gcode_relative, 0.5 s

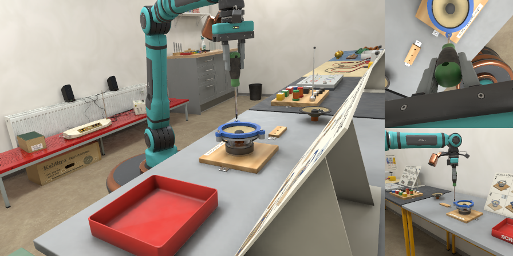R 732 -59 263, 0 1 -100, -37 -93 -1, 31. Camera 1368 -647 346, -80 53 -30, 57 82 -8

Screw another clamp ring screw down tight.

G91 G1 X0.1 Y0.5 Z-9.0 A0.0 B0.1 C-2.0 S22.4
